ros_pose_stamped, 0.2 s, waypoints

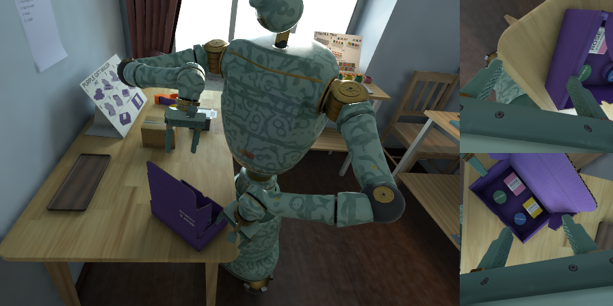R 395 -104 1026, 34 14 -93, 85 -47 25, 72. L 400 117 806, -1 -29 -96, -6 -95 29, 94. Base. Camera 842 350 1516, -67 -42 -61, -59 80 11
right_pose: {position: {x: 0.3946, y: -0.1039, z: 1.0259}, orientation: {x: 0.836, y: 0.515, z: 0.186, w: 0.033}}
right_gripper: {position: 0.0716}
left_pose: {position: {x: 0.3996, y: 0.1169, z: 0.8056}, orientation: {x: 0.988, y: -0.030, z: 0.001, w: 0.149}}
left_gripper: {position: 0.0937}
base: {forward: 0.0000, left: 0.0000, turn_left: 0.000}

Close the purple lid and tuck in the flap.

right_pose: {position: {x: 0.4327, y: -0.0881, z: 1.0359}, orientation: {x: 0.765, y: 0.614, z: 0.164, w: 0.109}}
left_pose: {position: {x: 0.3993, y: 0.1174, z: 0.7993}, orientation: {x: 0.991, y: -0.029, z: -0.001, w: 0.134}}
left_gripper: {position: 0.0922}
